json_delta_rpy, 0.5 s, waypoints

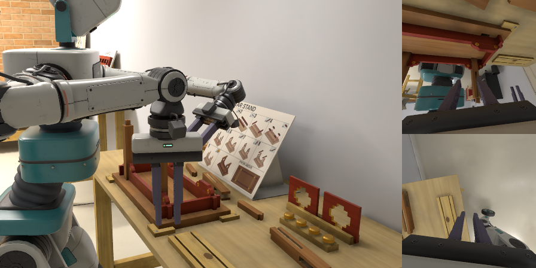R 309 -420 157, 0 0 -100, -100 0 0, 25. L 392 2 181, -67 -44 -60, 59 -81 -7, 48. Base. Camera 260 -1156 494, 15 96 -22, 99 -15 1

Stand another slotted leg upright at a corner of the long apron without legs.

{"right": {"rotation": {"roll": -0.1, "pitch": 0.0, "yaw": 0.0}}, "left": {"position": {"x": 51.2, "y": 117.7, "z": -61.1}, "rotation": {"roll": 4.8, "pitch": -7.4, "yaw": 30.6}}}
